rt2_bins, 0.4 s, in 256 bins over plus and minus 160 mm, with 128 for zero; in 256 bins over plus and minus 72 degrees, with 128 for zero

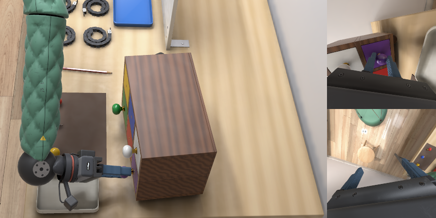R 542 47 399, 0 0 -100, 0 100 0, 110. L 985 465 72, 45 84 -31, -47 -7 -88, 31. Camera 1497 42 1222, -42 43 -80, 61 79 10

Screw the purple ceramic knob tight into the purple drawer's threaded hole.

0 128 129 128 128 128 128 0 128 128 128 78 69 169 155
